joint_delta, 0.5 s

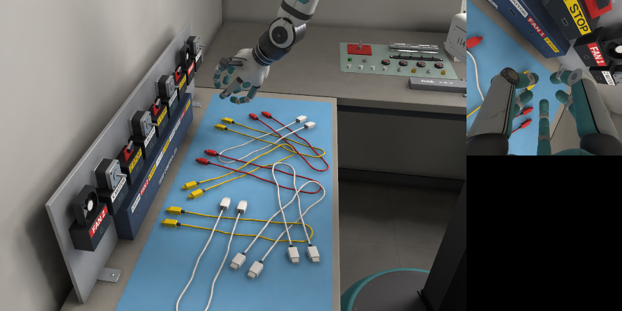R joints 33 52 108 9 -20 77, 595 -358 129, 51 -40 -76, -52 -85 9, 41, tips 0 -29 147, 27 -9 147, 17 23 147, -17 23 147, -27 -9 147. Torso joints 896. Camera 723 708 688, -10 -80 -59, -99 14 -1

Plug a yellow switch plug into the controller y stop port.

R478621410522437746500t500500500i500500500m500500500r500500500l500500500
